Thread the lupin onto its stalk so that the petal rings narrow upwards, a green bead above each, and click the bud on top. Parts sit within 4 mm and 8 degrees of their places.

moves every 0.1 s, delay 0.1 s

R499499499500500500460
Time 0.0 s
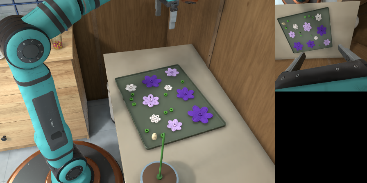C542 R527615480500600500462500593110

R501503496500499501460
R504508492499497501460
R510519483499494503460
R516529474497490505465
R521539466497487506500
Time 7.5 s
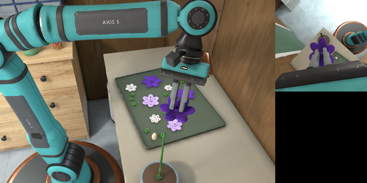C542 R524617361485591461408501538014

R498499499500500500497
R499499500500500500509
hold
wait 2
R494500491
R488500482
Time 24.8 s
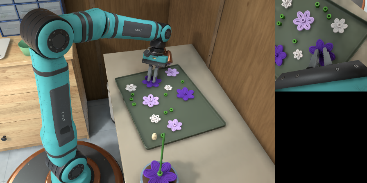C542 R516691478485591461407501538015

R499489499
R499478498
R499464491
R500457481
R500456465
R500460452
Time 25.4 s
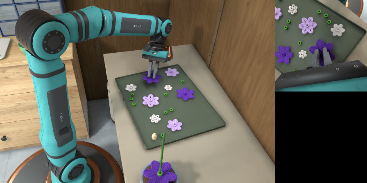C542 R516680475485591461407501538015

R499464444
R499466441
R499466441
R499466441
R499466441
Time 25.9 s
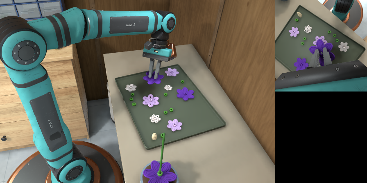C542 R516665451485591461407501538014

R499466441
R499466441
R499467441
R499467441
R500466441
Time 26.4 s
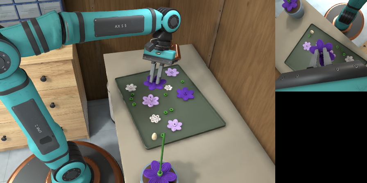C542 R516651426485591461408501538014

R500466441
R500466441
R499466441
R499466441
R499466441
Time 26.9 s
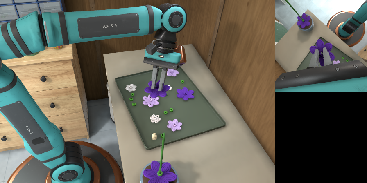C542 R516637402485591461408501538014

R499466441
R500467440
R500468440499500500497
R500471441499500500496
R500475445499500500509
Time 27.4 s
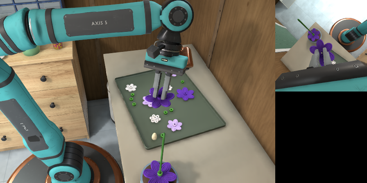C542 R516623376485591462408500538014

R500481455
R500487467499500500497
R500493482
R499497492
R499498498499500500496
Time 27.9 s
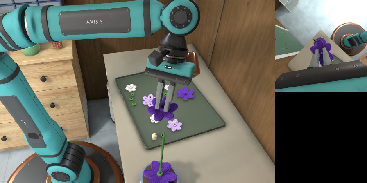C542 R516617361484591461408501538012

R499499499499500499509
hold
R499499500500500500497
R499499500500500500509
hold
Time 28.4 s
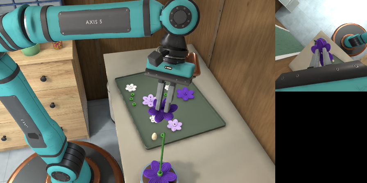C542 R516617361485591460408501538011

hold
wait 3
R498499501
hold
hold
hold
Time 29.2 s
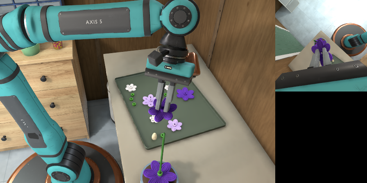C542 R516617361485591460408501538011

hold
R499500491
R499501482
R499501470
R500502465
R499504468
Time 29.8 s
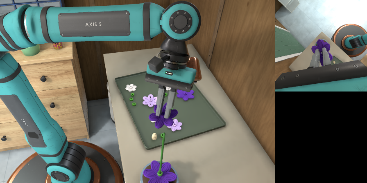C542 R516617353485591461408501538011

R500507476
R499510486
R499512494
R499515498
R498519500
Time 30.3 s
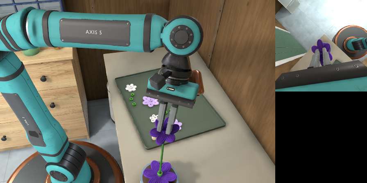C542 R516622346485591460408501538011

R499530501
R499548500
R499563500502500501509
R500499499500500500509
R499491500498500499509
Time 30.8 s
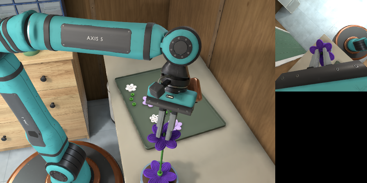C542 R516628346484590460408501538013

hold
hold
hold
R499500500501500500500
R499502500502500501500
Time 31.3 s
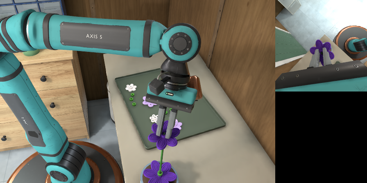C542 R516625346485590458408503538013

R499504500
R499505500502500500500
R499506500
R499505500
hold
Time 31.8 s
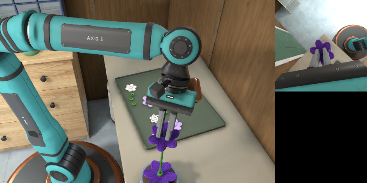C542 R516628346485590460408501538013

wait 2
R499500500
hold
R499500500
R499505500
R499511500
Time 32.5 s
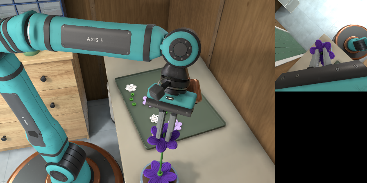C542 R516628346485591460408501538013

R499516500
R499518500
R499518500501500500509
R499519500
R499519500
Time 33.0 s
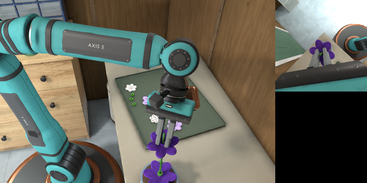C542 R516636346484591461408501538013

R499519500
R499519500
R499518500
R499519500
R499518501
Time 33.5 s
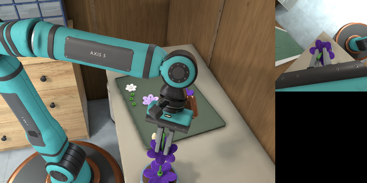C542 R516645346484591461408501538013

R499519501
R499519500
R499520500
R499520500
R499519500
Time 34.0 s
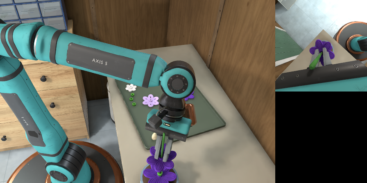C542 R516653347484591461408501538013

R499518500
R499519501
R499519501
R499520501500500500509
R499520501
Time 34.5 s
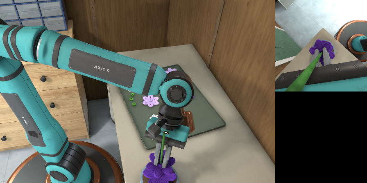C542 R516662347484591461408501538013

R499519500500500499509
R499518500
R499514500
R499509500500500500500
R499505500
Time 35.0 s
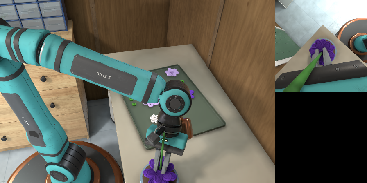C542 R516669347485591461408501538013

hold
hold
hold
R499499500500500500510
hold
hold
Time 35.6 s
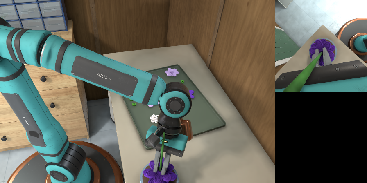C542 R516669347485591461408501538023

hold
hold
R499499500500500500497
R499499500500500500496
hold
R499499500500500500497
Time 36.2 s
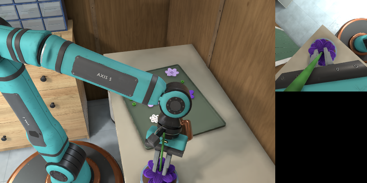C542 R516670347484591461408501538019

hold
R499499500500500500497
hold
hold
R499499500500500499511
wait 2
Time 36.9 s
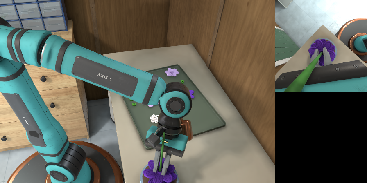C542 R516670347485591461408501538025

R499499500500500500500
hold
hold
R498493506500500500507
R498488514
R500483530
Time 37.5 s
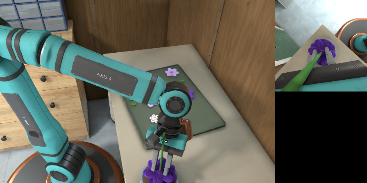C542 R516668348485591461408501538032

R503484544
R505489555500503500500
R506496559500507500500
R507508556500513500500
R506518550501518500500
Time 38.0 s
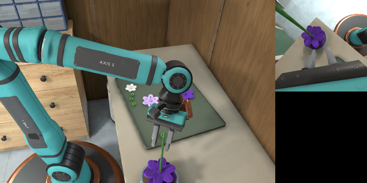C542 R518665369482590461410502544032

R506526545501521500500
R505529541501523500497
R505531540501524500500
R505531539501525500497
R505529537501523500500
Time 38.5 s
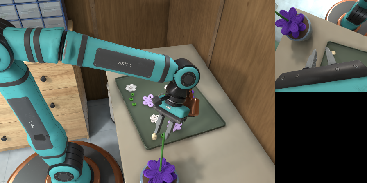C542 R521677388471591469430501571026

R505526533500521500497
R503519525500516500500
R502513518500511500500
R500506510
hold
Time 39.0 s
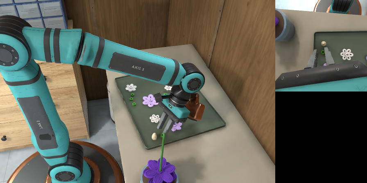C542 R522685398464590476447501585023

hold
hold
R499505499501500500497
R499511499501500500496
R499516499
R499516500
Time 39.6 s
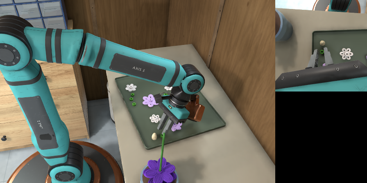C542 R522688398464591477448501585019

R498513500
R499510500
R499506500500500500503
hold
hold
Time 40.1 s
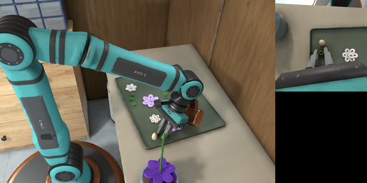C542 R522693398464591477448500585022

R499499500500500499497
hold
R499499500500500500497
hold
R499499500500500500497
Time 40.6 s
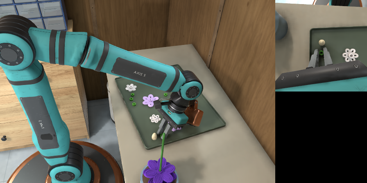C542 R522693398464591477448501585017

hold
hold
hold
hold
R500488500500500500496
R500476499500500500509
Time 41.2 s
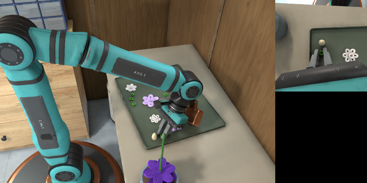C542 R522693398464591477448501585015

R499461496
R497452491
R496445482499499500500
R496442475499498500500
R496439470499497500500
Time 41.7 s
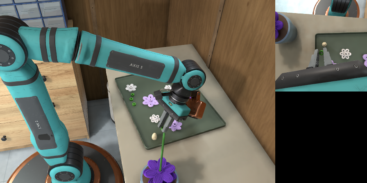C542 R522676394465591477447501585016

R495438467500496500500
R495438466
R494438466500497501500
R495438466499497501500
R495438466499496501500
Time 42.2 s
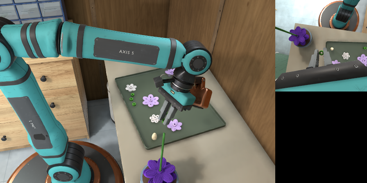C542 R520649381466591476443500582016

R495438465
R494440462499497500500
R494447458499498500500
R493456455499498500500
R494469460
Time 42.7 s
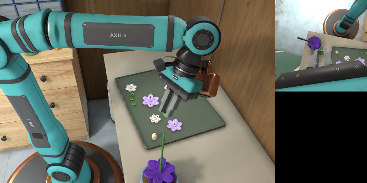C542 R518625365467591475440501580016

R495481469
R497491482
hold
hold
hold
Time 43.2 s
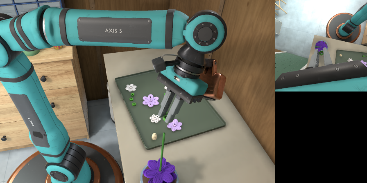C542 R517618355467591474439501580016

R497500490
R495502481
R493505476
R494509480
R496511488
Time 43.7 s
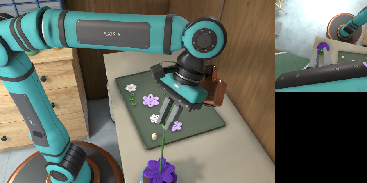C542 R516620348467591474440501580016

R498514495
R499519499
R499526500
R499538500
R499548500
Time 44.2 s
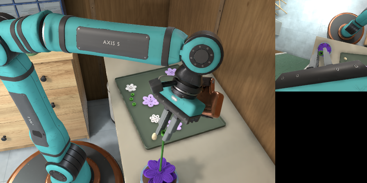C542 R515630347467591474439501580015

R499556500
R499558501
R499558500
R499557500
R499551500
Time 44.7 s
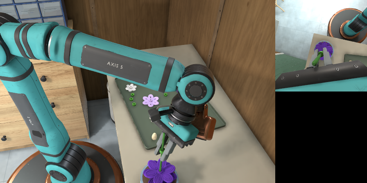C542 R515654347467591474440501580015

R499544500
R499530500
R499518500
R499507500
R499502500500499500510
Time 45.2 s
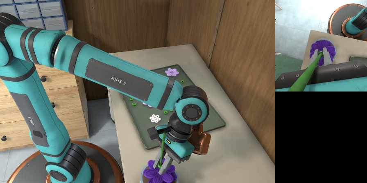C542 R515668347467591474439501580015

hold
hold
hold
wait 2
R501493506500500500507
R504488512
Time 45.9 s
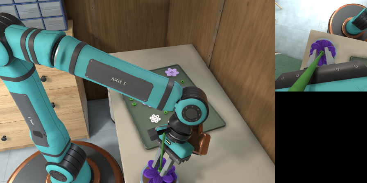C542 R515668347467591473439501579025

R513484524
R522484534
R530487546
R532492554
R529499559
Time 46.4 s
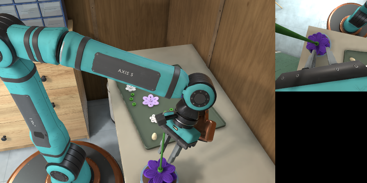C542 R523662359467590473439501579032

R525505562
R520511564
R518514564501501500497
R516516564
R516516564501501499497
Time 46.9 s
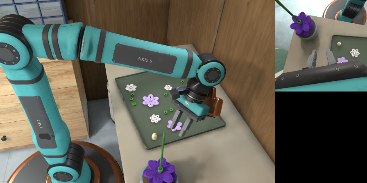C542 R534665386467590473439501579029

R516516565
R516516565
R516516565501500500500
R516516564
R516517564
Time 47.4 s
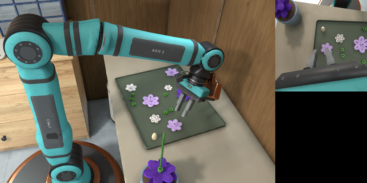C542 R541673413467591473439502579026

R517516564
R517517564
R517516564
R516516562
R514515558
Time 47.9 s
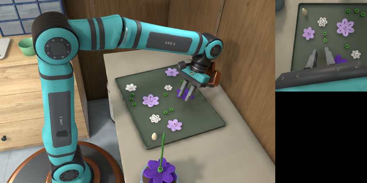C542 R549680440467591473439501579026

R511512546
R508508532
R504503517
hold
hold
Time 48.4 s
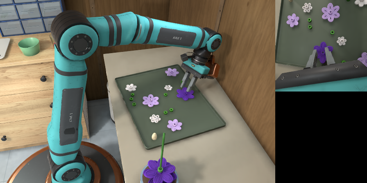C542 R553684456467591473439501579026

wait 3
R500499499
hold
hold
R500505499500500500497
R500511498500500500496
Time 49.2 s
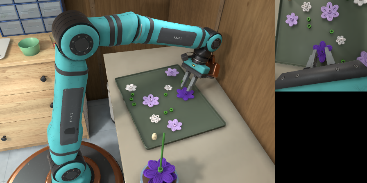C542 R553684456467591474439501579023

R499516498
R499516499
R499513500
R499510500
R500506500
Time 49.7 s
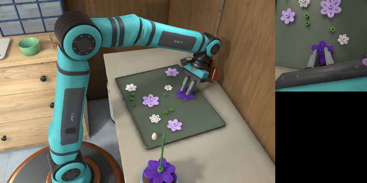C542 R553691456467591474439501579022

hold
hold
R499499499500500500497
R499499499500500500496
hold
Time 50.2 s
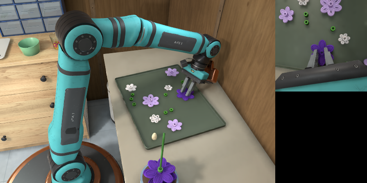C542 R553692456467591474439501579018

R499499499500500500497
hold
R499499500500500500497
hold
hold
R500499499500500500496
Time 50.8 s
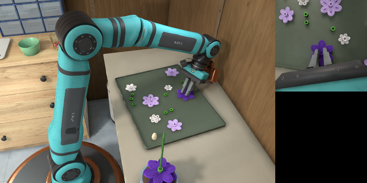C542 R553692456467591474439501579014

R500497499500500500509
R500489499
R499478499
R497465493
R494457485
